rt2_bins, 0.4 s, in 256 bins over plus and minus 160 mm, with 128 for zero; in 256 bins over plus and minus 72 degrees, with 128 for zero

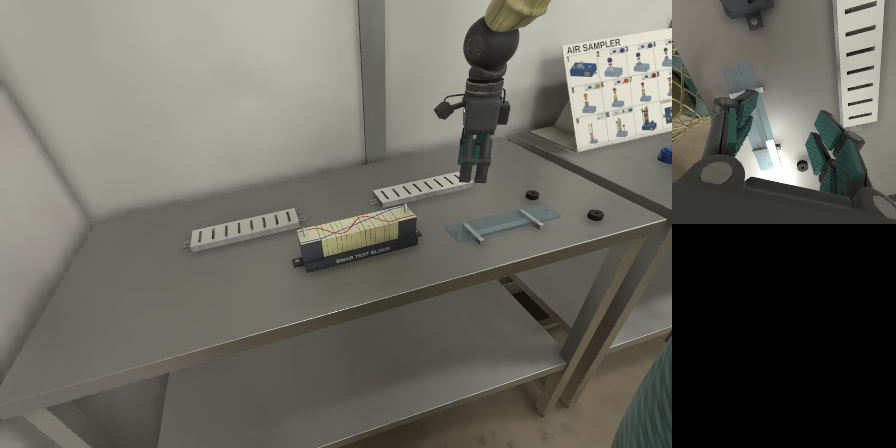R 635 -109 126, 0 0 -100, 82 -57 0, 70. Base. Camera 115 352 457, 79 -23 -57, -34 -94 -10

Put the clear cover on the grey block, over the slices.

0 128 129 128 128 128 128 95 123 128 121
